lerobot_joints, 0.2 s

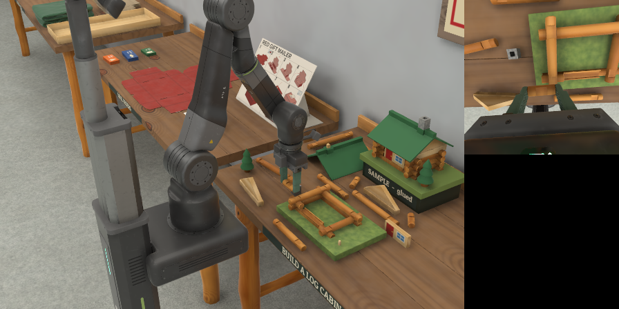R joints -5 27 121 0 32 3, 364 -38 100, 0 0 -100, 4 -100 0, 53. Torso joints 488. Base. Camera -432 -1228 1036, 39 77 -50, 88 -47 -4
{"j1.pos": -5.2, "j2.pos": 26.7, "j3.pos": 120.9, "j4.pos": 0.1, "j5.pos": 32.3, "j6.pos": 2.9, "grip.pos": 48, "t1.pos": 487.8, "forward.pos": 0.0, "left.pos": 0.0, "turn_left.pos": 0.0}

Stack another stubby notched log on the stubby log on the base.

{"j1.pos": -1.0, "j2.pos": 28.7, "j3.pos": 119.9, "j4.pos": -1.0, "j5.pos": 31.3, "j6.pos": -0.2, "grip.pos": 39, "t1.pos": 487.8, "forward.pos": -0.2, "left.pos": -0.2, "turn_left.pos": 0.0}
